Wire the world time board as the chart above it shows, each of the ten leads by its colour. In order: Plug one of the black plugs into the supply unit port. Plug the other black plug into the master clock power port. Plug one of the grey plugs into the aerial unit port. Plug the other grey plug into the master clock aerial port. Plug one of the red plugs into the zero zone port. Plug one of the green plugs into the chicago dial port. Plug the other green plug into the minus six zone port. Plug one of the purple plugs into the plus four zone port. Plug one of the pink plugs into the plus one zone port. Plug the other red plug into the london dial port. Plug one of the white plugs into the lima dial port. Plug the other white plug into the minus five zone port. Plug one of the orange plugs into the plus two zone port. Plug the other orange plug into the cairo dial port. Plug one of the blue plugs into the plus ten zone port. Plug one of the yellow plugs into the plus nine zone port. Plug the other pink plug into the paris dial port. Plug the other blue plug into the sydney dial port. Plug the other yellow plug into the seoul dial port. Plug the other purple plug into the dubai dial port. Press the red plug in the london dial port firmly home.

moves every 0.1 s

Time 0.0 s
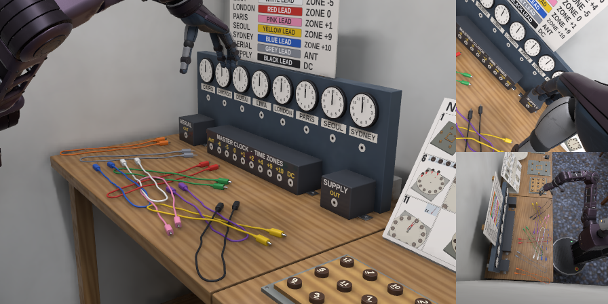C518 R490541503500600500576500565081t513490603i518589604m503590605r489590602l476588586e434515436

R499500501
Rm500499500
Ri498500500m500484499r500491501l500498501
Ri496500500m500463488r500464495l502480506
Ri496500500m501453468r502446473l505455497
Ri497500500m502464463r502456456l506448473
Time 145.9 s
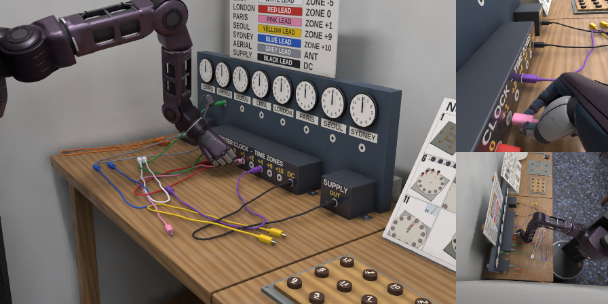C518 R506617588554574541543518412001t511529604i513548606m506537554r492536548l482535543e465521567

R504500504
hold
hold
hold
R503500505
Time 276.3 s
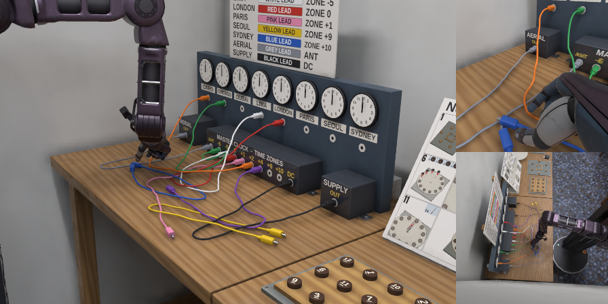C518 R446616593449577537559500581012t513523604i513557605m506537562r492534555l482533550e453518558

R498514504t501511497i501490498m500500499r500500499l500500499
R499509500t500497501i500501501m500500501r500500501l500500501
R499504500t501506499i501494499m500499500r500500499l500500499
R498504501t499495501i499504501m500500501r500500501l500500501
R495506503
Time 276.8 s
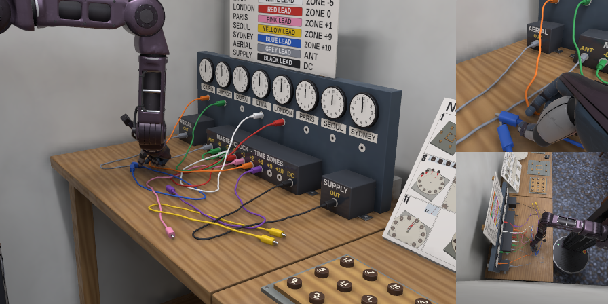C518 R446620594449578537559500581003t513528603i514551604m505536562r492534555l482533549e453522558

R493505504
R492502505
R491500506
R492500505
R495500503500499500500
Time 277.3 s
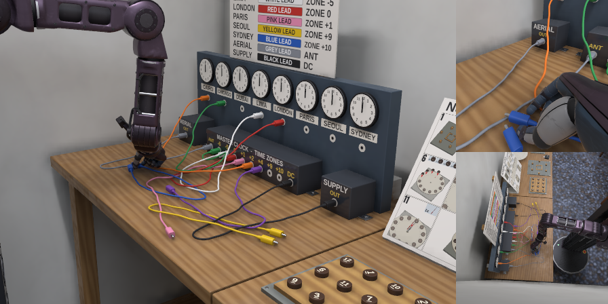C518 R443622596449578537559500581009t512524604i513555605m505537562r492534556l482533550e453524558

hold
hold
R499499500
hold
Rt500504500i500496500
R498500501
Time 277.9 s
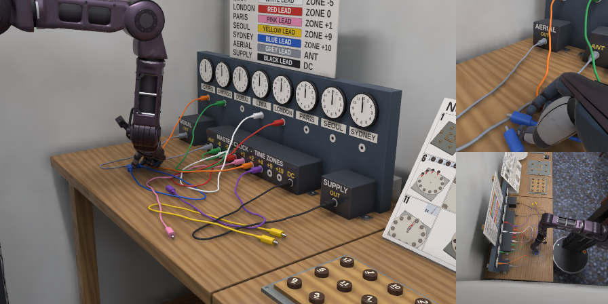C518 R442622597449578537558500581007t512525604i513553605m505537562r492534556l482533550e453524558

Ri500496500
R497500501t500503500i500496500
R498500500t500503500i500496500
Rt500501500i500498500
Rt501505498i501494498m500500499r500500499l500500499
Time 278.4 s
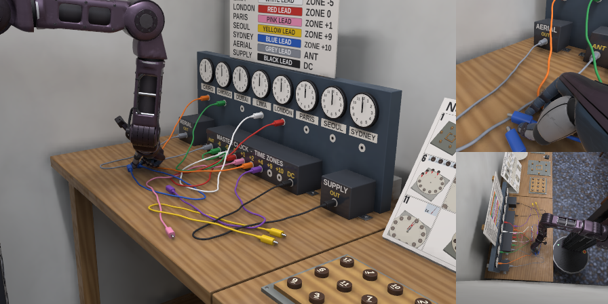C518 R442622597449578537558500581003t512528604i513551606m505537562r492534556l482533550e453524558

Rt501510496i502489495m500500497r500500497l501500498
Rt501513496i502488495
R499498500t501513495i502488495m500500497l501500498
R500485497500503499500t501514495m500500497r500500498l501500498
R502472492500506499500t502514495r500500498
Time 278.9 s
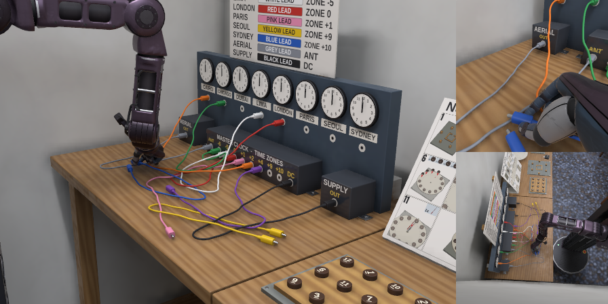C518 R442618596450578538560500580002t512529604i513549605m506537558r492534552l483533547e453522558

R509467481500514500500i502488495m500500497r500500498l500500498
R516469471500523500500
R525479465500528500500m500500498r500500498l500500498
R531489462499529500500m500500498r500500498
R535496462499529500500
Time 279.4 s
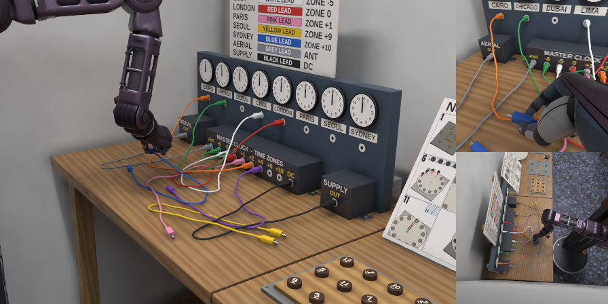C518 R453607583467578553585500552002t512529604i513549605m506537555r492533550l482533545e453511557

R536499461499529499500m500500498r500501498l500501498
R535500462500529499500
R536500462500529500500
R537501463499530500500
R537501465499530500500r499501499l500501500
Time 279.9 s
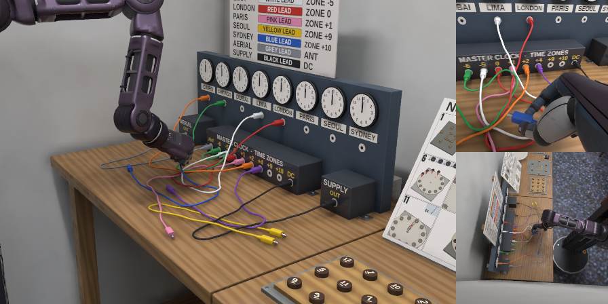C518 R475607562500579561600501498002t513529604i513549604m506537553r492534548l482534543e454513557

R539502467499530500500
R541502470499529499500
R543504474499529500500
R545505479499530500500
R548507484499531500500
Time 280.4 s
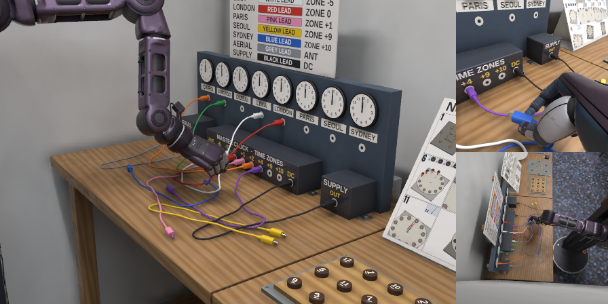C518 R499609548530580552586500449002t513529604i513549604m506537553r491535547l482535543e454514557

R548510491499530500500
R545515502499529500500
R538518513499526500500
R530517518500520501500
R522513518500512501500
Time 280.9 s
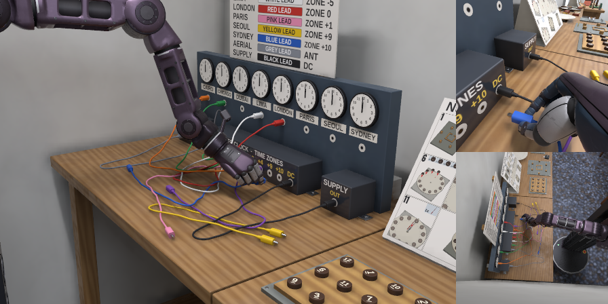C518 R520617550548581534557500418002t513529604i513549605m506537553r491535547l482535543e454522557

R512507512500505500500
hold
hold
hold
hold
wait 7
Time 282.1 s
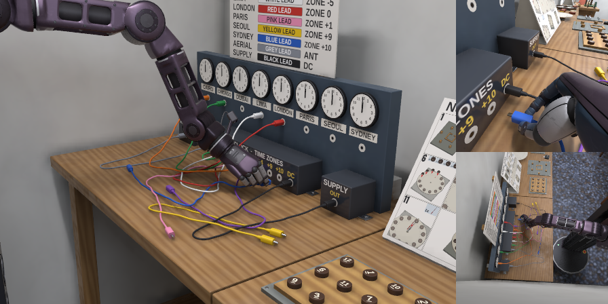C518 R522618552549581533555500417002t513529604i513549605m506537553r491535547l482535543e453526557

hold
hold
hold
hold
hold
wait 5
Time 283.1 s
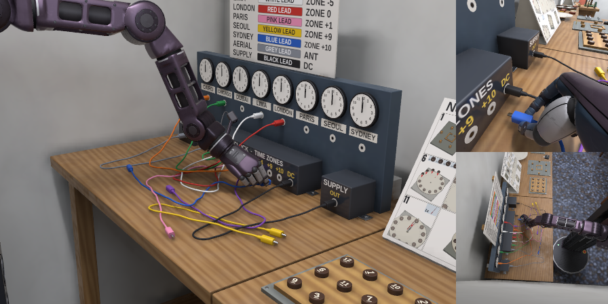C518 R522618552549581533555500417002t513529604i513549605m506537553r491535547l482535543e453526557

hold
hold
hold
hold
hold
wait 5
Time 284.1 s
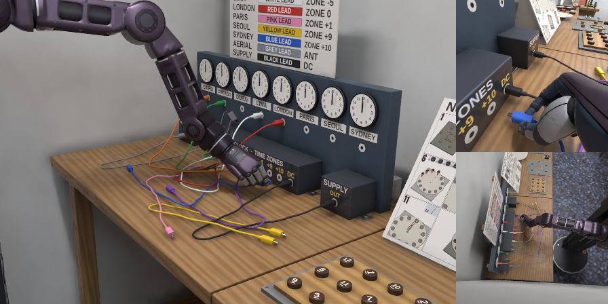C518 R522618552549581533555500417002t513529604i513549605m506537553r491535547l482535543e453526557

hold
hold
hold
R502498503501500499500
R505497505502500498500
R506497506502500497500t501513496i502489496m500501499r500501499
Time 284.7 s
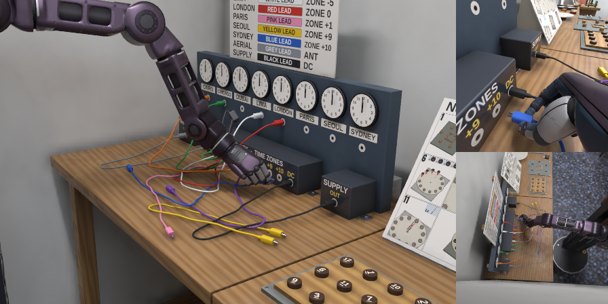C518 R524617554551579534555501417002t513529604i513549605m506537553r491535547l482535543e453527556

R505498506502500497500
R505499505
R504499504
R504499504500500499500t501512496
R503499504
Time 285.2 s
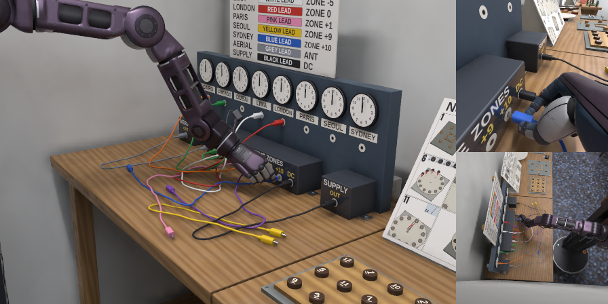C518 R527617556553577535555500417002t513529604i513549605m506538552r491536547l482535543e453529556

hold
hold
R500499501
hold
R500499501
R501499502t502518493i503483493m500499501
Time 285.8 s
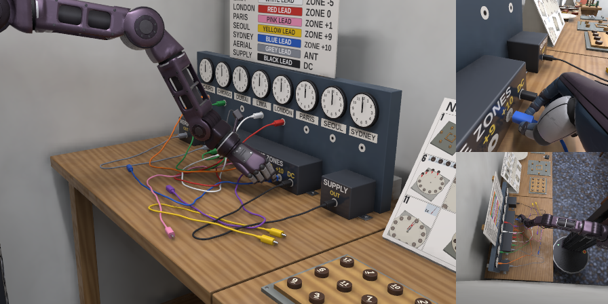C518 R527617556553577535555500417002t512529604i513549605m506538552r491536547l482535543e453529556

R502499503t503522491i504479491
R503500503t504523490i504478490
R504500504
Rm500501499
R503499504
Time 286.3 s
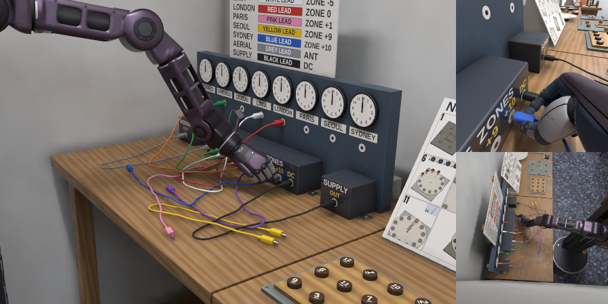C518 R528617557553578535555500417001t511531603i514550605m506538553r491536547l482535543e453530556

R502499504
hold
hold
R503499505
R504499507t507521491i504477489
R505499508
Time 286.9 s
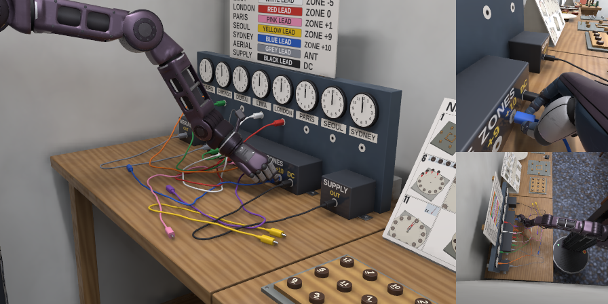C518 R528617557553578535555500416001t510531603i513550605m506538552r491536547l482535543e453531556

R505499509
R504499507
hold
hold
R500499502t505515494i503482493
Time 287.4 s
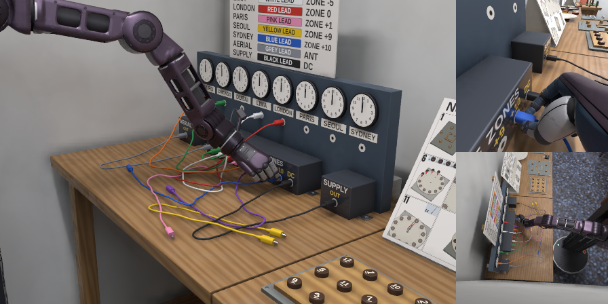C518 R529617558553578535555500416001t510531603i513551605m506538552r491536547l482535543e453532556

R498499499500500500500t502505498i501494498
R498498499t500499500i500501500
R498495499t500497500i500503500
R494488495t500495500i500504500
R489480491t501489501i500508500m500499504r500499503l500500501
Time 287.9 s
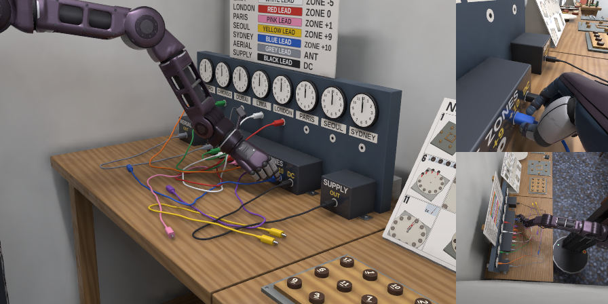C518 R528615557552578535555500416005t511528603i513554605m506538552r491536547l482535543e453528557

R483471488t501491501i500506500m500498506l500498505
R479466487t501494501m499500506r500498506l500499504
R478466486m499500505r500499503l500499502e500458496
R480471487t501499500m500500504l500500501
R487482492m500499503r500500502l501500501
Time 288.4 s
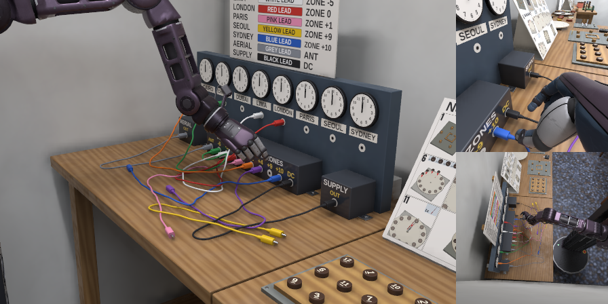C518 R520601551553578535555500416017t512519604i513560605m505537559r491534552l481533547e453507556

Rm500500502
Rl501500501
R499500500r500500502l500500501
Rl500500501
Rl500500501
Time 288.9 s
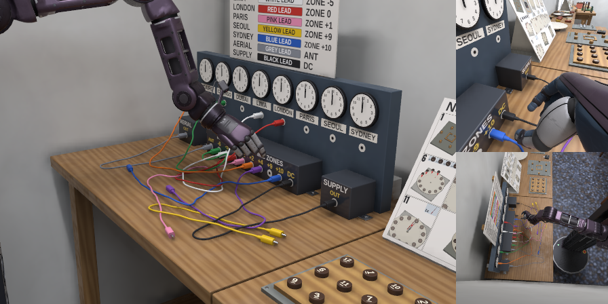C518 R518598550552578535555500416017t513519604i513560605m505537562r491534555l482533549e453505556

hold
B500499499
B502495490
B504488473
B506480456
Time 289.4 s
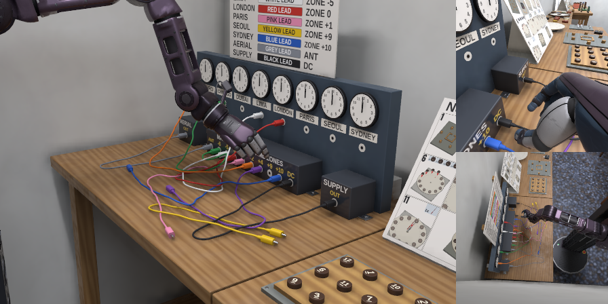C518 R520598547553578534553500415017t513519604i513560605m505537562r491534555l482533549e457505554

R501501501 B507475445
B507473440
B507475444
B506480455
B504487471
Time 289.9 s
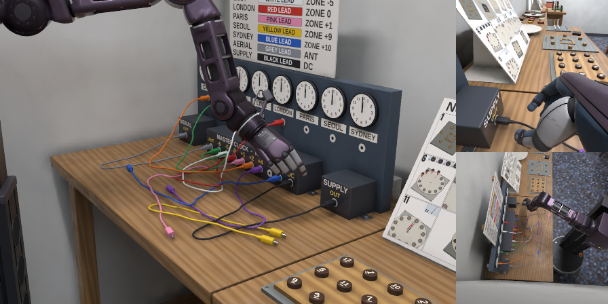C518 R539599518559578521534500406017t513519604i513560605m505537562r491534555l482533549e477505539

hold
hold
hold
hold
hold
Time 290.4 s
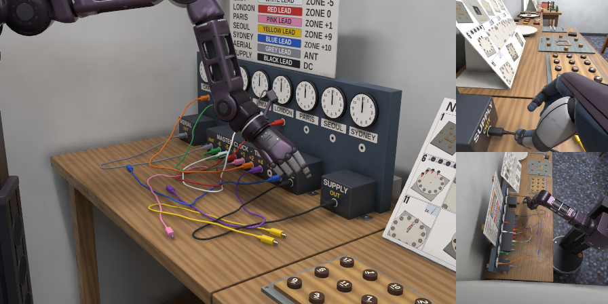C518 R540598515560578520532500405017t513519604i513560605m505537562r491534555l482533549e479505537

hold
hold
hold
B501501498
B505503487
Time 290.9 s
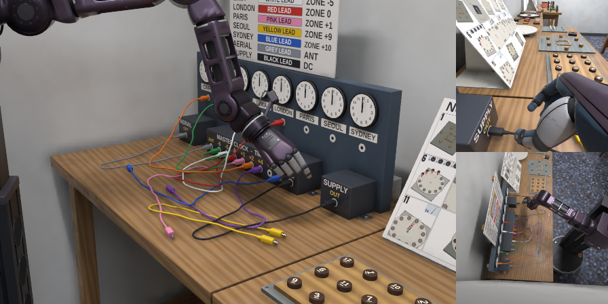C518 R540598515560578520532500405017t513519604i513560605m505537562r491534555l482533549e479505537

B512508469
B519512452
B523514443
B525515441
B523514444
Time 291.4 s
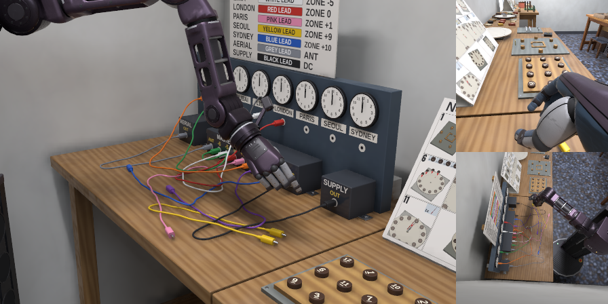C518 R531598494562578510515500401017t513519604i513560605m505537562r491534555l482533549e475505526

B518511455
B511506473
hold
hold
hold
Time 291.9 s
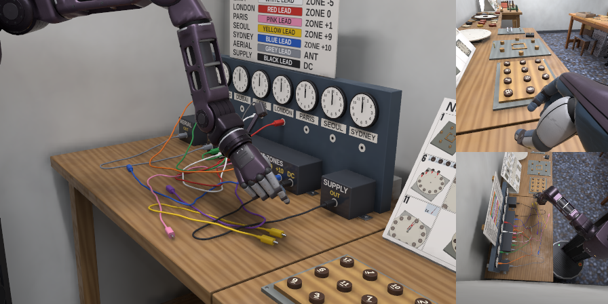C518 R526599484563578504506500400017t513519604i513560605m505537562r491534555l482533549e473506521

hold
hold
hold
hold
hold
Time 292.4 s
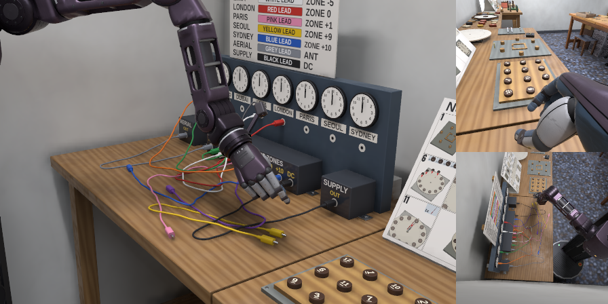C518 R526598484563578504506500400017t513519604i513560605m505537562r491534555l482533549e473505521

R490502509500511499500
R481505518500523499500
R476508524500529500500
R477512525500530501500
R480517522500531501500
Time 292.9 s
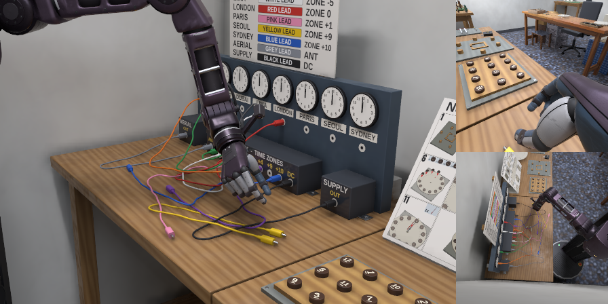C518 R517602492560577478465500406017t513519604i513560605m505537562r491534555l482533549e473507523

R484522517500529501500
R490526512500520501500
R495526506500510500500
R498517502
hold
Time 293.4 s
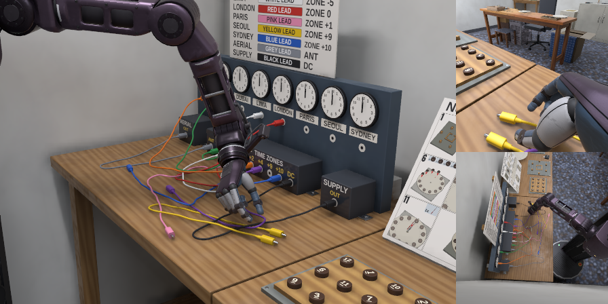C518 R514613496552578464443500418017t513519604i513560605m505537562r491534555l482533549e474522524

hold
hold
hold
R505504491499499500500i500499500l500499501
R510509482499497500500t500506499i500494499l500499500
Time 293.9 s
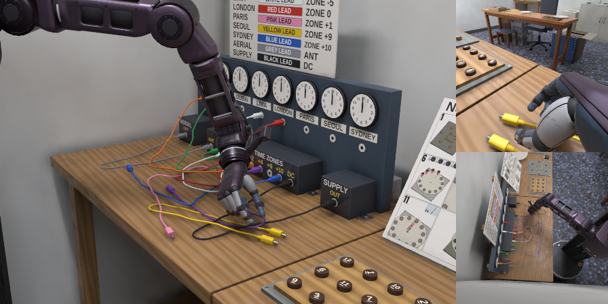C518 R515615493552578464444500417016t513519604i513560605m505537562r491534555l482533550e474523524

R510513481500496500500t500503500i500497500
R507514485500497500500t501509498i501492498m500500499r500500499l501500499
R504515492500498500500t500499501i500500501m500500501r500500501l501500500
R500513498t501506499i501493499m500500499r500500499
R499508500t499497501i499502501m500500501r500500501
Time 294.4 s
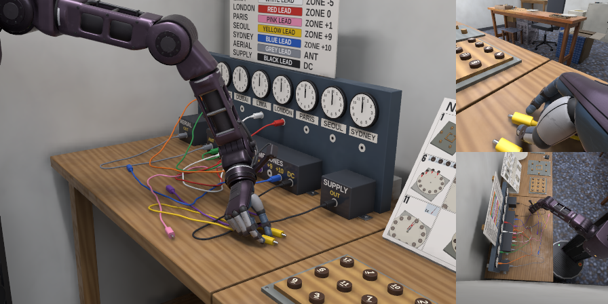C518 R518622488553578466447500415006t513526604i514553605m505537562r492534555l482532550e473531524

Ri499503500
hold
Rt500496501
hold
Rt500504500i500496500
hold
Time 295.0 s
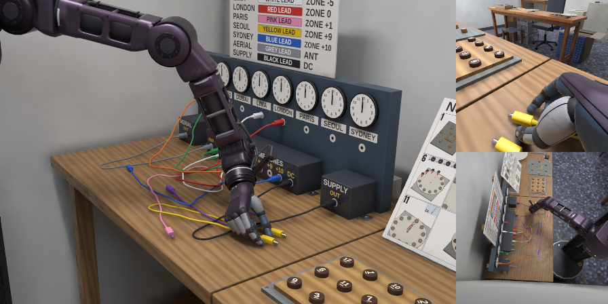C518 R518622488553578466447500415011t513523605i513556605m505537563r492534556l482532550e473532524

R500500500t499505500i500496500
Rt499504500i500496500
R500500500t499504500i500496500
Rt499504500i500496500
Rt499501500i500499500
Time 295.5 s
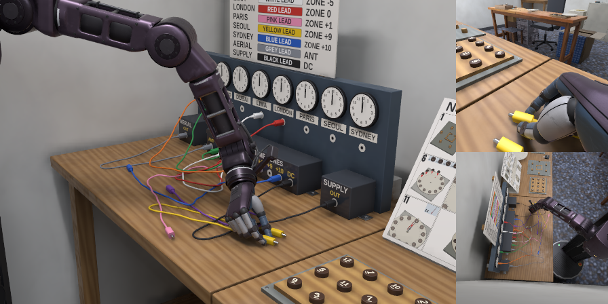C518 R518622488553578466447500415003t514528605i513551606m505537562r492534556l482532550e473533524

Rt500506498i501494498m500500499r500500499
Rt500511496i502489496m500500497r500500497l500500498
Rt500514495i502487495
Rm500500497l501500498
Rm500500497r500500498l501501498
Rr500500498
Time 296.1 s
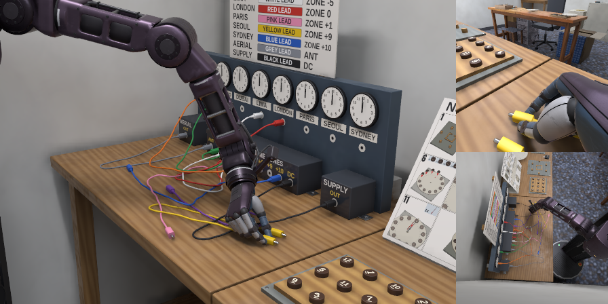C518 R519622488553578467447500415001t514529604i513550605m505537558r492534552l483533547e473533524

Rm500500497r500500498l500500498
hold
Rm500500498r500500498l500500498
Rm500500498r500500498
R499492501500499500500t500515495i502486495m500500498r500500498
R500478503500497499500m500500498r500501498l500501499
R504469513500492499500t501514495i502487495m500501498
